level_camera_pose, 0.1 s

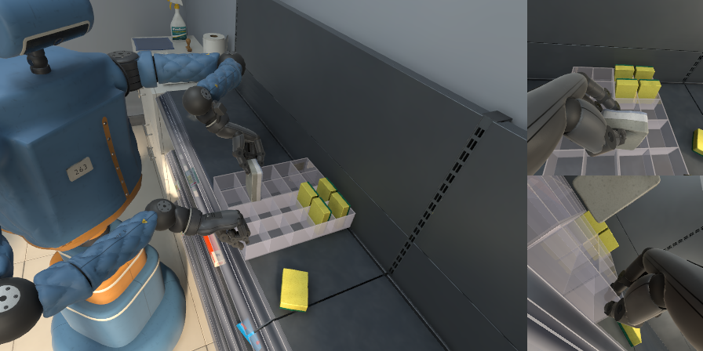R 9 644 497, 57 81 -16, 80 -49 36, 0, tips 16 37 123, 24 52 125, 6 45 64, -14 43 56. L 18 519 649, 29 77 -56, -78 -14 -61, 3, tips 16 -34 122, 25 -61 124, 6 -45 64, -14 -43 56. Camera 697, 6 64 77, 100 -9 0
R502661374557581484580451536000t500500500i500500500m500500500r500500500 L504630412529577444422486439003t500500500i500500500m500500500r500500500

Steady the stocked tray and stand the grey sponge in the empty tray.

R502661374557581485579451536000t502511496i499488496 L507630421530577444422486439000t501493498i499506498
